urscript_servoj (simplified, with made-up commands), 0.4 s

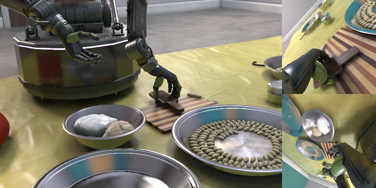R joints 12 18 -59 81 45 -24 149, 385 76 256, 43 90 -3, -1 -3 -100, 50, tips 15 14 124, 21 79 126, 4 79 125, -13 80 121, -28 82 110. L joints 14 5 -25 27 -23 -62 138, 300 323 35, 0 1 -100, 21 -98 -1, 59, tips 16 -7 125, 21 -81 125, 4 -80 125, -12 -80 122, -27 -77 109. Torso joints 8. Camera 1463 89 490, -93 11 -35, 13 99 -3
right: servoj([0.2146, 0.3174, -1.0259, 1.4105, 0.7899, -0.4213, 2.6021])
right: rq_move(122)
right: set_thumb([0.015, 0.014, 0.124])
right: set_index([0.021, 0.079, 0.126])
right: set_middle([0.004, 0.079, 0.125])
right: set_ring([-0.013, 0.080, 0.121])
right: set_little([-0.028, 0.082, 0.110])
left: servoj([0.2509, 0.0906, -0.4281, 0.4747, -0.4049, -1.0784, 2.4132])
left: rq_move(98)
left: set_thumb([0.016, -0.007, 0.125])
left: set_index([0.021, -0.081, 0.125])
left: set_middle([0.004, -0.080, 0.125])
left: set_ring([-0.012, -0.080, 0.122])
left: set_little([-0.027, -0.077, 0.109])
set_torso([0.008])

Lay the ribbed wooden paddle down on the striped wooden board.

right: rq_move(121)
left: servoj([0.2941, 0.0697, -0.4350, 0.3682, -0.4165, -1.0264, 2.4437])
left: rq_move(138)
left: set_thumb([0.016, -0.023, 0.124])
left: set_index([0.021, -0.073, 0.124])
left: set_middle([0.004, -0.075, 0.125])
left: set_ring([-0.013, -0.077, 0.121])
